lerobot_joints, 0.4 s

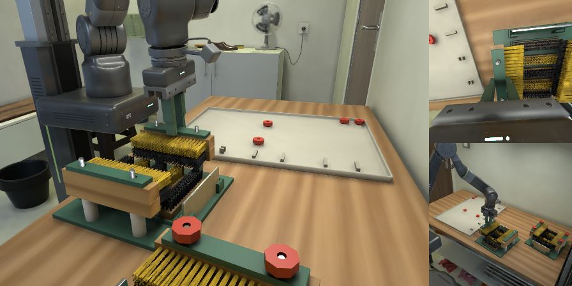R joints 32 43 89 4 50 -30, 442 -299 110, 0 7 -100, -9 -99 -7, 23. Torso joints 434. Base. Camera 693 -799 301, -30 88 -38, 95 32 -1
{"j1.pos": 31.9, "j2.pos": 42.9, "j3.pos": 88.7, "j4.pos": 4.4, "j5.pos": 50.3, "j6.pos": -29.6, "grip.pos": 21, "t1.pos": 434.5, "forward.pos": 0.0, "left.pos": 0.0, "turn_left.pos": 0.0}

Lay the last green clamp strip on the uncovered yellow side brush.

{"j1.pos": 31.9, "j2.pos": 42.9, "j3.pos": 88.8, "j4.pos": 4.5, "j5.pos": 50.2, "j6.pos": -29.7, "grip.pos": 31, "t1.pos": 434.5, "forward.pos": 0.0, "left.pos": 0.0, "turn_left.pos": 0.0}
